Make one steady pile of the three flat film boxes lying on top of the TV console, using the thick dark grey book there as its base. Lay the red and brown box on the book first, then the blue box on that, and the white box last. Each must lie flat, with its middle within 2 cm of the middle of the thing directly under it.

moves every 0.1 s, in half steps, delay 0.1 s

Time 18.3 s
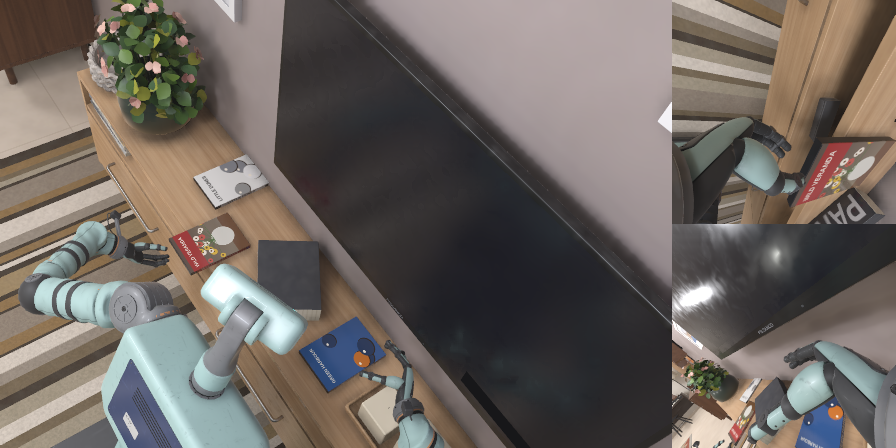C553 R562828405420509560560513579080t513490603i518589604m503590605e560866304 L426901509599500511500400500032t513483604i518438606m504438605e373844438

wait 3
L502502498
hold
L500500500
hold
hold
L504502502
L509500509
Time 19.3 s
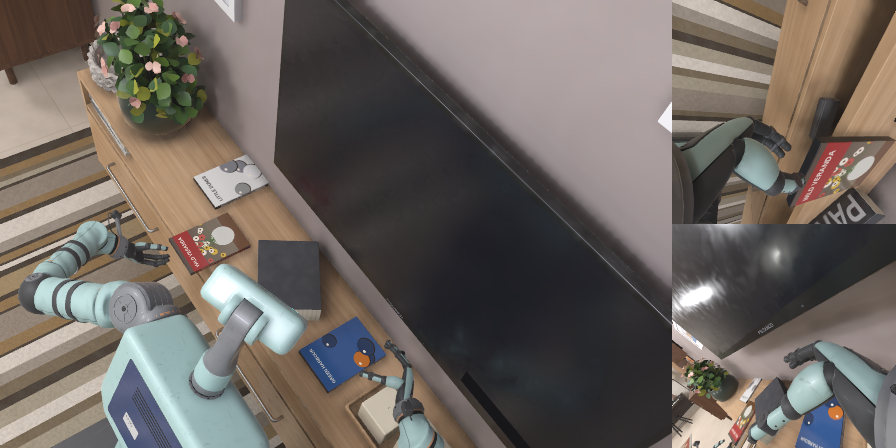C553 R562828405420509560560513579080t513490603i518589604m503590605e560866304 L426901510599500511500400500032t513483604i518438606m504438605e373844439

L518500518500502500500
L525502525
L529502527
L529500527500502500500t500498500i500504500m500503500
L528500523t500496500i500506500m500505500
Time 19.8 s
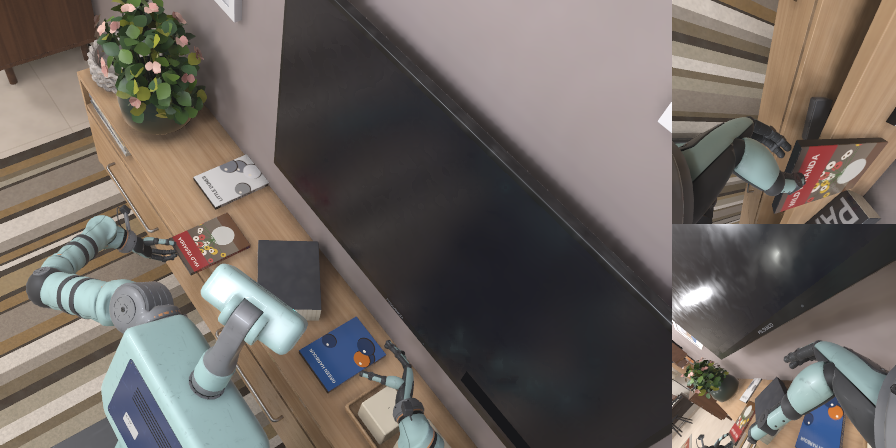C553 R562828405420509560560513579080t513490603i518589604m503590605e560866304 L432901515600500510500400500032t513483604i518438606m504438605e376845444

L524500519m500505500
L513500510t500496500i500506500m500505500
L504500502t500496500i500506500m500505500
Li500506500m500505500
Lt500496500i500506500m500505500
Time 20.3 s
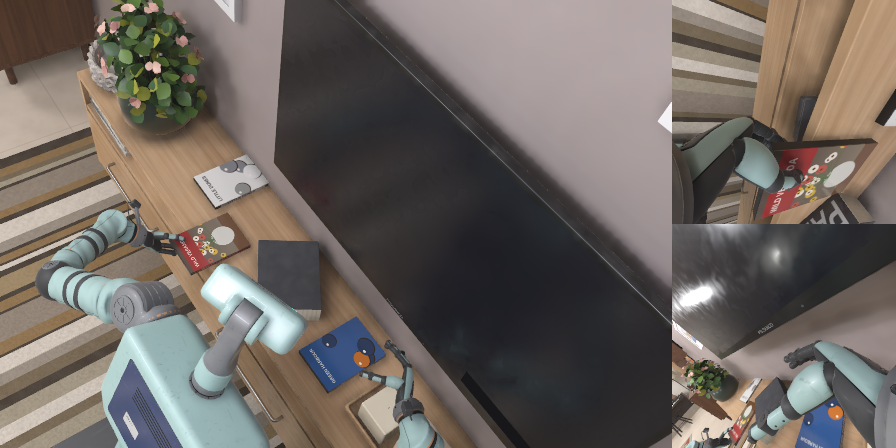C553 R562828405420509560560513579080t513490603i518589604m503590605e560866304 L437901519600500509500400500020t513478604i518446606m504445605e379846449

Lt500496500i500506500m500505500
Lt500496500i500506500m500505500
Lt500498500i500501499m500506500
Lt500497499i500505498m500502499
Lt501488496i499510496m500503498
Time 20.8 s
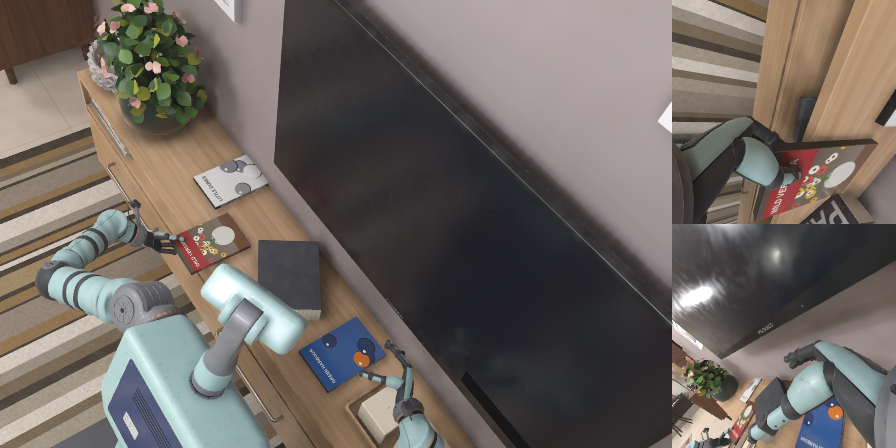C553 R562828405420509560560513579080t513490603i518589604m503590605e560866304 L437901519600500509500400500011t513475605i518452606m504451606e379846449

Lt502480493i499514495m500505497
L500498498t502478492i499515494m500506497
L502486500500500498500i499516494m500507497
L504468502501500494500e494496495
L505448507501500492500t502478492e493496491
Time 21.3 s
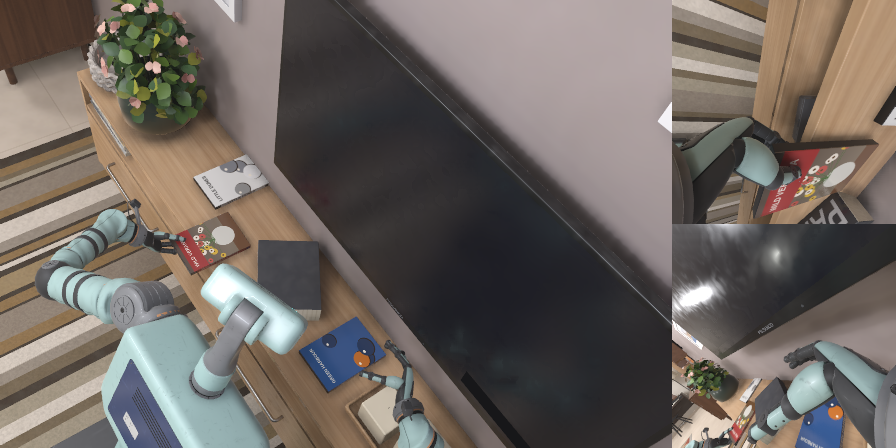C553 R562828405420509560560513579080t513490603i518589604m503590605e560866304 L437900519600499509499400500009t513474604i520454606m503452605e379845449

L507432509501500490500i495513494
L511424509501500488500
L513428506502502486500e494490497
L531446495501508490500t505477491e504504500
L550466484501516494500
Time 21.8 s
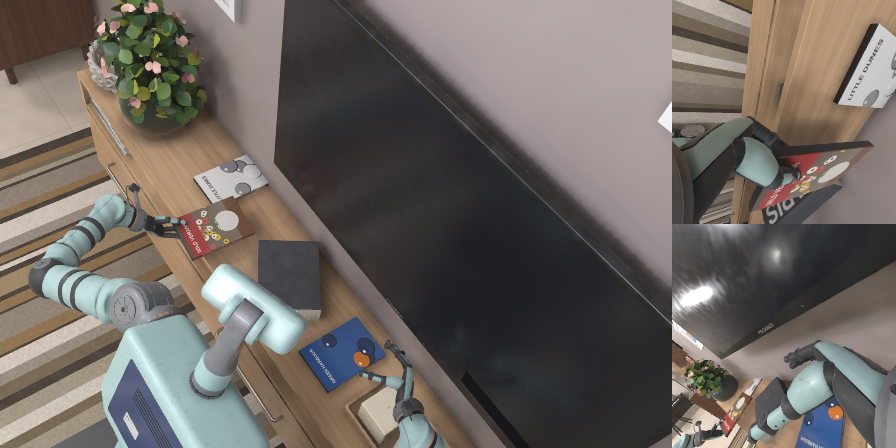C553 R562828405420509560560513579080t513490603i518589604m503590605e560866304 L440881522599491508491400499009t512475605i517454606m503452605e377842447

L567486474500522496500
L579498465500526498500
L581502461500528498500
L581502461500528498500
L583502463500528500500
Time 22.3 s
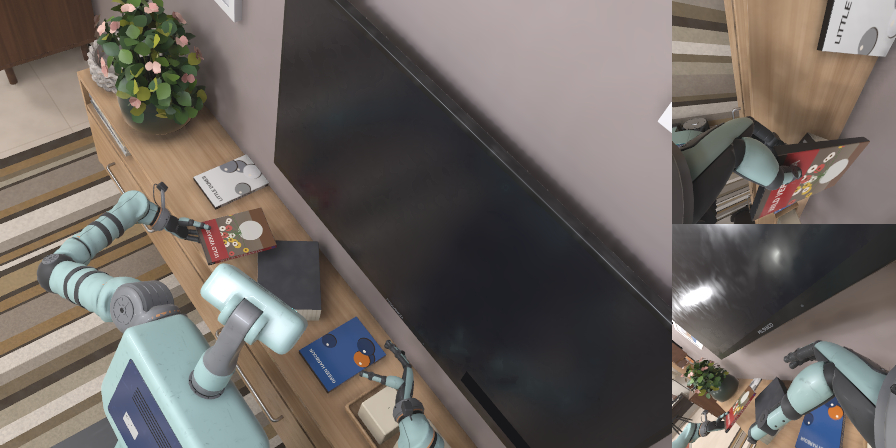C553 R562828405420509560560513579080t513490603i518589604m503590605e560866304 L459877514598488488488401502009t513475604i517454606m503453605e380844453

L583502463500528500500
L583502463500528500500
L579502463502526500500
L562502471502522500500
L542502481500514500500
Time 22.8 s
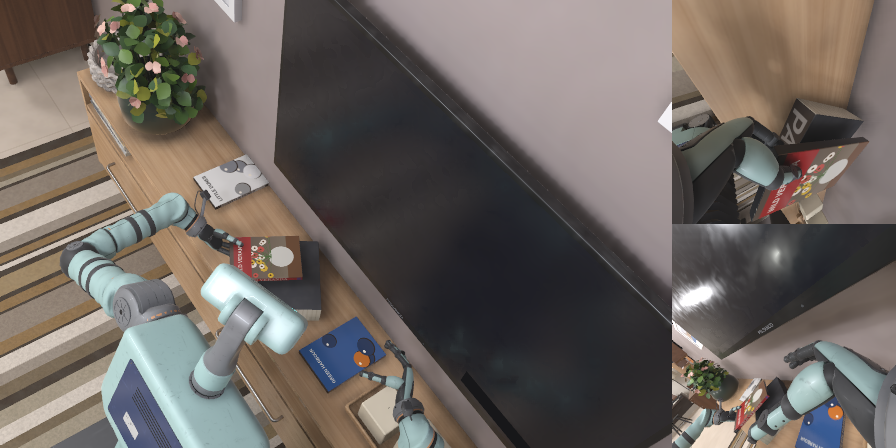C553 R562828405420509560560513579080t513490603i518589604m503590605e560866304 L481878503592488462489401505009t513475604i517453606m503453605e390846464

L521500490500506498500
L504498496500502498500
L498500498t502477491m501505497
hold
hold
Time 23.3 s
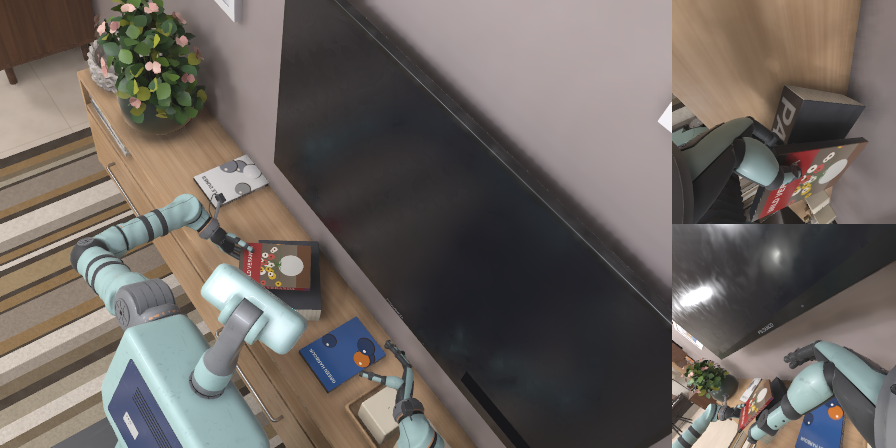C553 R562828405420509560560513579080t513490603i518589604m503590605e560866304 L487878500589488456489401505009t513474604i517453606m503453605e394847467

L498506498
L498512498500498500500e502512496
L498522498500496500500
L498528498502496500500
L498524498
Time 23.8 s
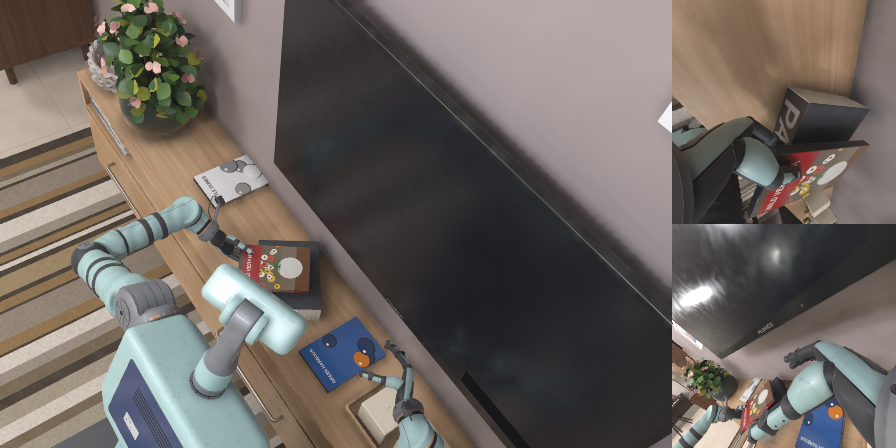C553 R562828405420509560560513579080t513490603i518589604m503590605e561867304 L487882500590488458489401505009t512474604i517453606m504452605e394850465

L498522498500498500500t502483494i500511495m500504498
L498514498t501494499i500504499m500501500
Lt500501500i500499500m500499500
L500500498t500501500i499499500m500499500
Lt500501500i499498500m500498500
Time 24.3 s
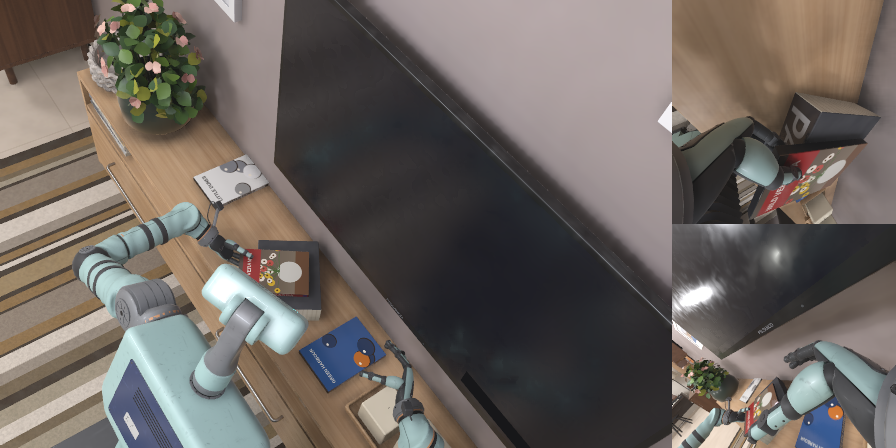C553 R562828405420509560560513579080t513490603i518589604m503590605e560867304 L487885500590488459489401505012t512476605i517452606m504451605e395851464

Lt500502500i500498500m500498500
Lt500505499i500493499m500494500
Lt500509499i501486498m500489500
Lt500506500i501485498
Lt500503500i501492500
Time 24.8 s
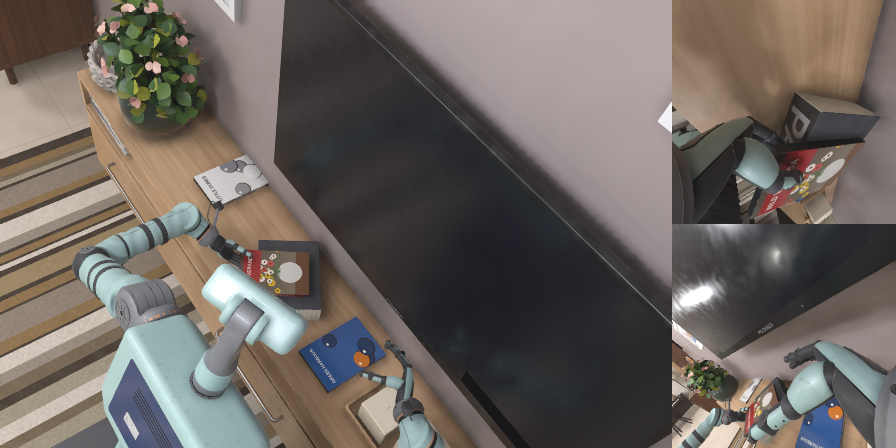C553 R562828405420509560560513579080t513490603i518589604m503590605e560867304 L487885500590488459489401505023t512480604i517445605m504445605e395851464

Li500499500
Li500502501
hold
hold
L486500498
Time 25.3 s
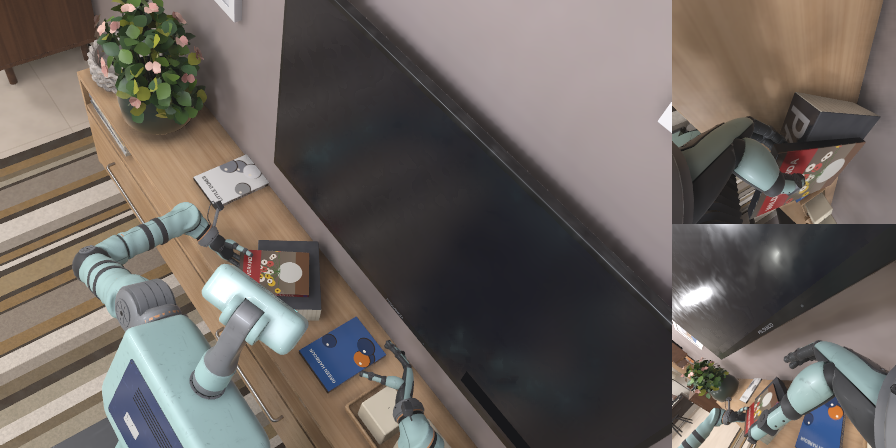C553 R562828405420509560560513579080t513490603i518589604m503590605e560867304 L487885500590488459489401505033t512484604i517438605m504439605e395851464

L472500499
L454502497
L444500496
L447498492504500502500
L459496489505502509500
